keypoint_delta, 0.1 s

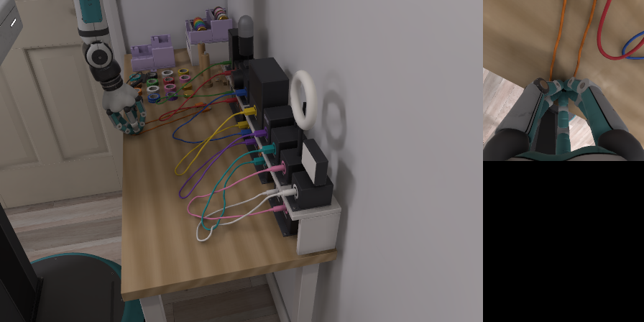R -340 666 1064, 20 98 6, -8 7 -99, 8, tips 0 -13 147, 12 -4 147, 8 10 147, -6 8 146, -10 -5 146. Base. Camera 682, -1 60 80, 100 2 0

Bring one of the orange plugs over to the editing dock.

R507503468499499503498500494t500501499i498501499m499499499r497503502l496503501 B500500500
